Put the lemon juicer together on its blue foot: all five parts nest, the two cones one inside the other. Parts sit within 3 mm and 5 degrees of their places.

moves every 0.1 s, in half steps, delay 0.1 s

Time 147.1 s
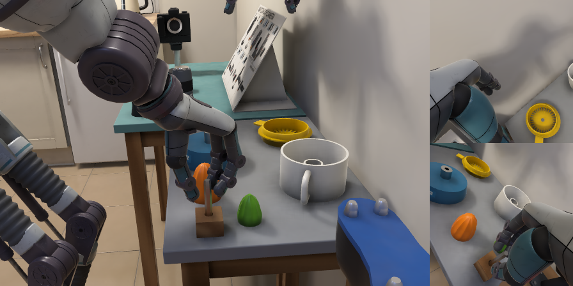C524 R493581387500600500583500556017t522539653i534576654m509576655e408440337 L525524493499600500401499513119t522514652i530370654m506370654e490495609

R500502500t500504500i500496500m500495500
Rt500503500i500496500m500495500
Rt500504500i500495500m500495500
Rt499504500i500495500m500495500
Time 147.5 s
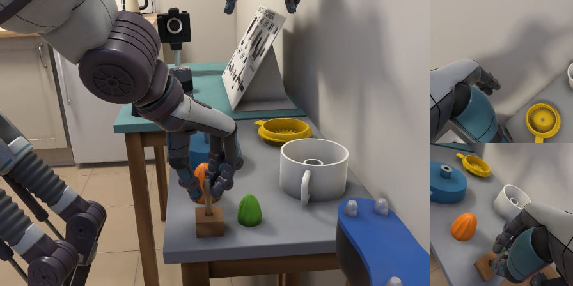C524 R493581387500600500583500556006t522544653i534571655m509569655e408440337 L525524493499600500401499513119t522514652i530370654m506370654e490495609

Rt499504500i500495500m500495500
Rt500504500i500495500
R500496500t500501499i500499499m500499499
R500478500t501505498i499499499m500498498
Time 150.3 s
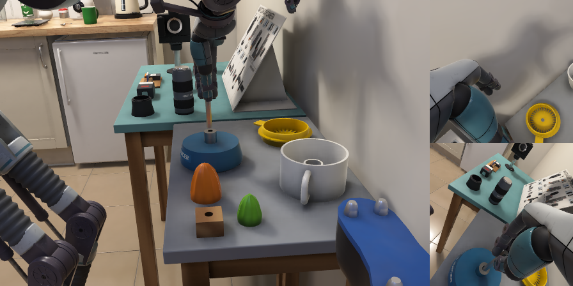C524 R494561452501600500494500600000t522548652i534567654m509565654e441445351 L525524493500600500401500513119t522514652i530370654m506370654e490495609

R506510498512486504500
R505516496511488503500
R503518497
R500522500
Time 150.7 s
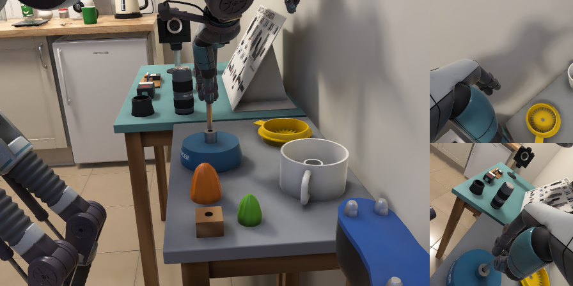C524 R494563452499600506487494599000t522548652i534567654m509565654e442454347 L525524493499600500401499513119t522514652i530370654m506370654e490495609

R499522503
R499526503
R500526500
R501516497
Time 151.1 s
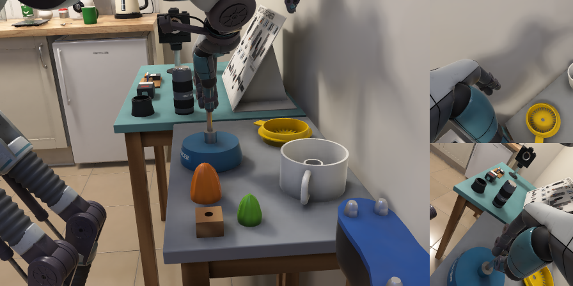C524 R494569452499600506487494599000t522548652i534567654m509565654e445457348 L525524494500600500401500513119t522514652i530370654m506370654e490495610

hold
R500500500
hold
hold
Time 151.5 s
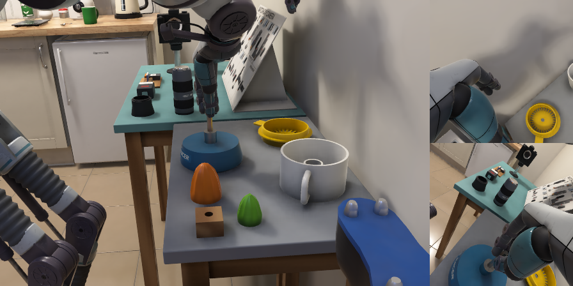C524 R494570452499600506487493599000t522548652i534567654m509565654e445457348 L525524493500600500401500513119t522514652i530370654m506370654e490495609

Rt499496502i501511502m500503500
Rt498469504i504543501m502531504
Rt500436497i501574490m503565496
Rt500424484i496577477m498582482
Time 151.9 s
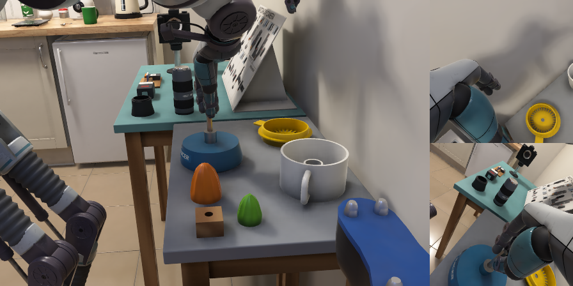C524 R494570452499600506487493599034t520533656i536592657m510582657e445457348 L525524493499600500401499513119t522514652i530370654m506370654e490495609

Rt499442480i494551476m495567475
Rt498466480i495523484m494534480
Rt501484488i498508493
Rm499503496
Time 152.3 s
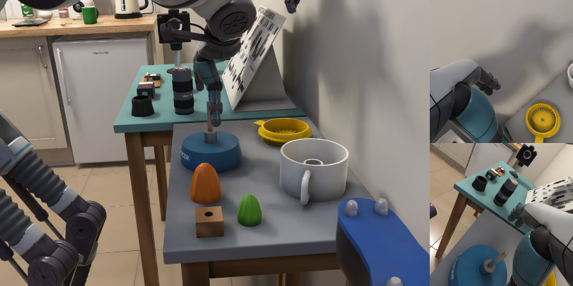C524 R494570452499600506487493599119t519460634i530658632m506658633e445457348 L525524493500600500401499513119t522514652i530370654m506370654e490495609

Rt502496496
Ri500501499
R500490500t500507506i500497503m500497503
R502470499499502503500t500512510i500493507m500493507
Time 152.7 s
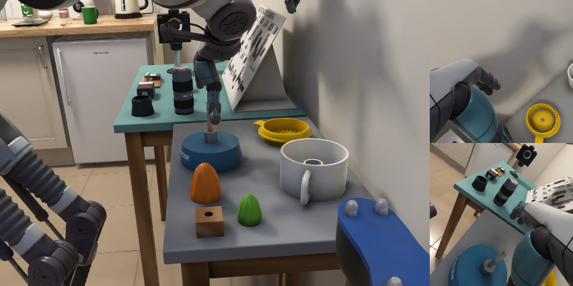C524 R494568452499600506487493599119t521459634i530658632m506659633e445457348 L525524493499600500401499513119t522514652i530370654m506370654e490495609

R516460490498508501500i500490510m500490510e481480494
R542470473498520501500t500510507i500489510m500489510
R563488456498532501500t500508505i500488509m500489509
R576500449498538501500t500506504i500493505m500489508
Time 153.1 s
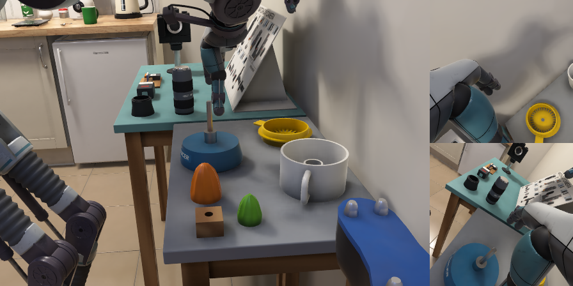C524 R502563447499600505500495600119t522471643i530646643m506647644e441453347 L525524494500600500401500513119t522514652i530370654m506370654e490495610

R578506449498538501500t500504503i500493505m500494504
R578510449498536501500t500503501i500495503m500495503e504496505
R578514450497536499500t500502501e506496506
R576516451496538499500i500497502e513494513
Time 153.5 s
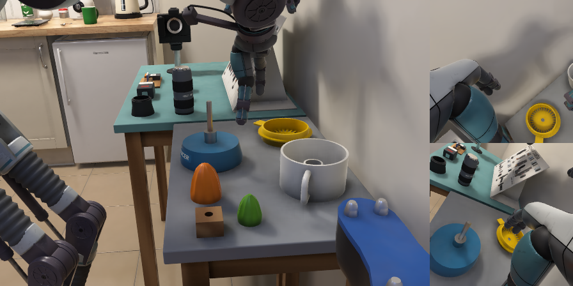C524 R520566435499600504530496595119t521477646i530639648m506639649e442452348 L525524493500600500401500513119t522514652i530370654m506370654e490495609

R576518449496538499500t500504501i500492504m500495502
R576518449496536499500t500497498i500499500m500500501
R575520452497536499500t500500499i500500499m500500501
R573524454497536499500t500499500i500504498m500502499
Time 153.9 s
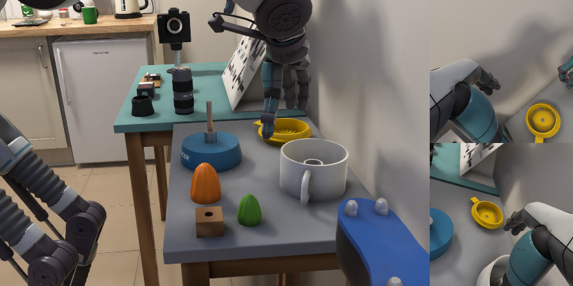C524 R533569426499600503551498586119t522476645i530636649m506638651e445451352 L525524493500600500401500513119t522514652i530370654m506370654e490495609

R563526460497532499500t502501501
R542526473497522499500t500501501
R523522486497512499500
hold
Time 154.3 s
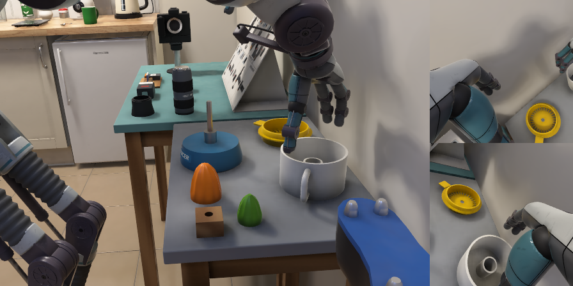C524 R543574420499600502565500576119t522478647i530638649m506638650e450451356 L525524493500600500401499513119t522514652i530370654m506370654e490495609

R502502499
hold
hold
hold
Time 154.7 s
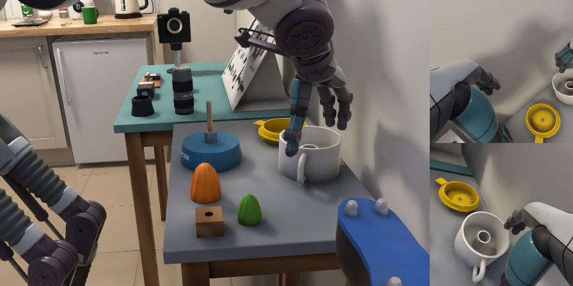C524 R543574420499600501565500576119t522478647i530638649m506638650e451451356 L525524493500600500401500513119t522514652i530370654m506370654e490495609

hold
R501502523499502498500
R505502547499504498500
R506502561498506501500
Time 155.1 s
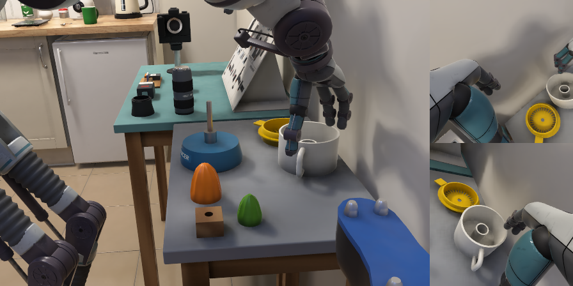C524 R544575424500600501566499575119t522478647i530638649m506638650e453449359 L525524493500600500401499513119t522514652i530370654m506370654e490495609

R506504561498504501500e529488537
R505504559499504498500e520508516
R506512555499504498500e518528502
R505530551502504499500e523542501
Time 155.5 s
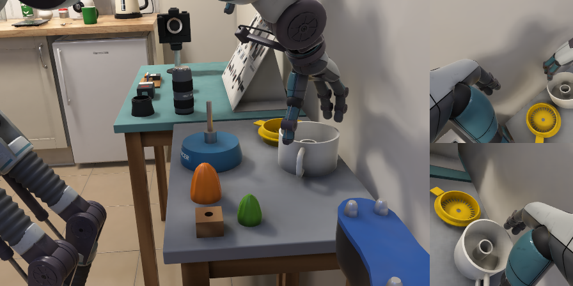C524 R545576438500600500569500573119t522478647i530638649m506638650e458449365 L525524493499600500401499513119t522514652i530370654m506370654e490495610

R505550545e528562497
R505554528e524558496
R503550509e516542497
R502528499
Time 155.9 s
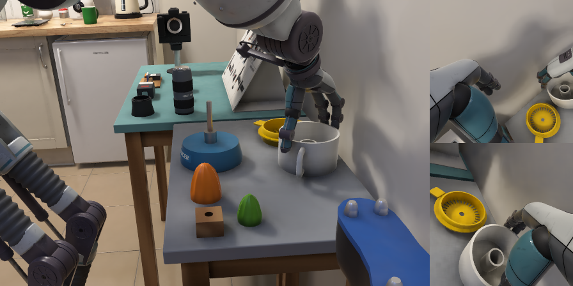C524 R546586443500600500569500572119t522478647i530638649m506639650e463460365 L525524494499600500401499513119t522514652i530370654m506370654e490495609

hold
R498502501
hold
hold
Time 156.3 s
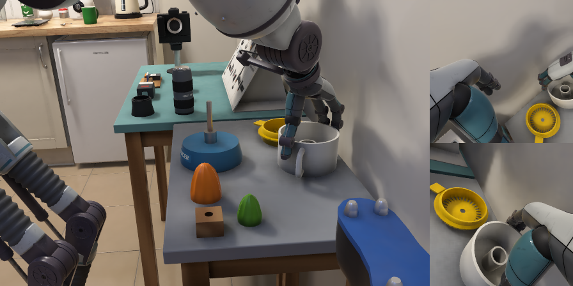C524 R546587443500600501569499572119t522478647i530638649m506639650e464461365 L525524493500600500401500513119t522514652i530370654m506370654e490495609

R500476500500498500500
R497458503497496499500
R496466508497490499500
R494496513498486501500
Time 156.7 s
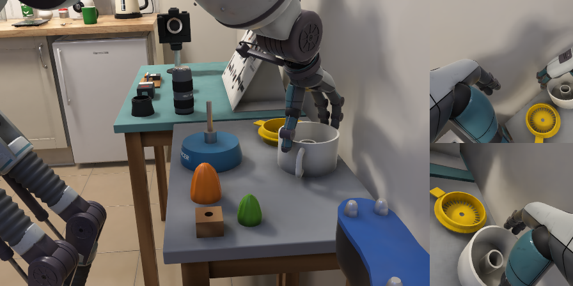C524 R545581444501600500566500575119t522478647i530638649m506639650e462458363 L525524493500600500401500513119t522514652i530370654m506370654e490495609

R496528508
R503538501500496500500
R502530499
hold
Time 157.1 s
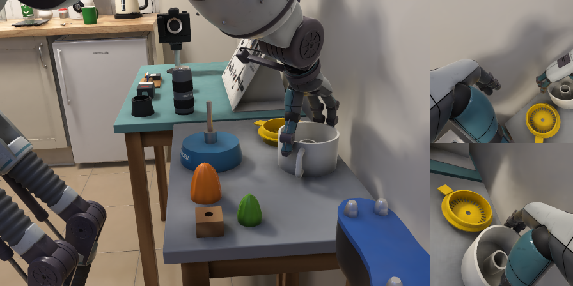C524 R545588444500600499563500578119t522478647i530638649m506639650e463465362 L525524493499600500401499513119t522514652i530370654m506370654e490495609

hold
hold
R499500498502500499500t500500501i500499501m500499501
R501500496503498501500t500504503i500495503m500496503
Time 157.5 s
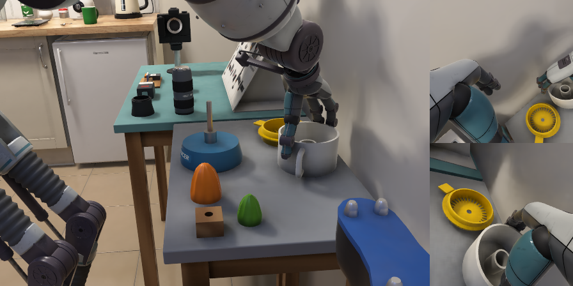C524 R545587444501600500563500578119t522478647i530638649m506638650e463465362 L525524494500600500401500513119t522514652i530370654m506370654e490495609

Rm500495503
R501500497t500505503i500494503m500495503
Rt500505503i500501500m500495503
Rt500500499m500495502
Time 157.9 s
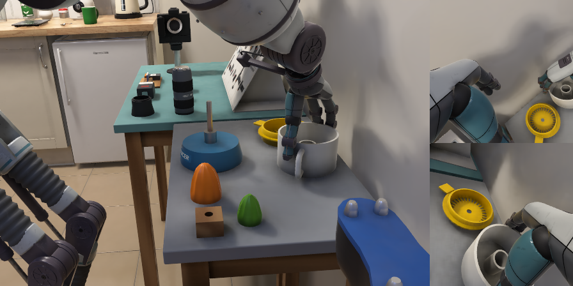C524 R545587444500600500562500578119t521480649i530635651m506633654e462467360 L525524493500600500401500513119t522514652i530370654m506370654e490495609

Ri500500499m500494501
Rm500494500
Rm500495500
Rt500498499i500501499m500495500
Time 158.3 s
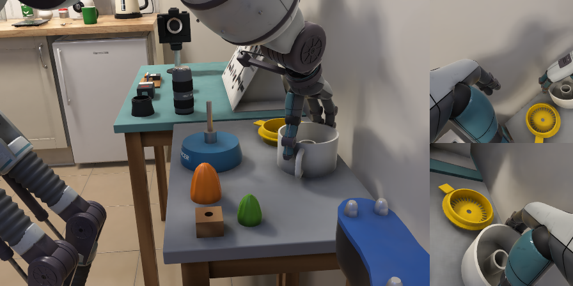C524 R545587444500600500562500578119t522481648i530634650m506626654e462467360 L525524493499600500401499513119t522514652i530370654m506370654e490495609

Ri500502499m500495500
Ri500503499m500495500
Rt500499500m500499500
R500496500t500505501i500498500m500499500
R498478501500498500500t500511503i499493502m500497500e490498491
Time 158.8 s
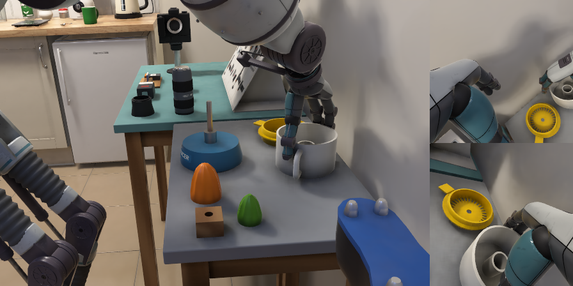C524 R545587444500600500562500578119t522479648i530638649m506622654e462467360 L525524493499600500401499513119t522514652i530370654m506370654e490495609

R492456503500494500500t500516504i499490503m500495500e478492480
R478430503500490500500t500511503m500494500e467486471
R462412506500484500500m500492501
R446408510500482500500t499509503i500494503m500485500
